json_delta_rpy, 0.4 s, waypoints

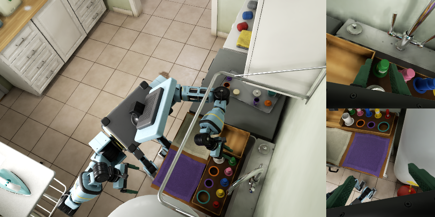R 340 -252 317, 42 40 -82, 69 -72 0, 110. L 585 214 143, 66 33 -67, 45 -89 0, 36. Base. Camera 800 -235 1596, -43 25 -87, 71 68 -16

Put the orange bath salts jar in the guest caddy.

{"right": {"position": {"x": -0.2, "y": 0.3, "z": 0.1}}, "left": {"position": {"x": -49.1, "y": 76.2, "z": 6.2}, "rotation": {"roll": -0.9, "pitch": 1.9, "yaw": -1.1}, "grip": 0.42}}
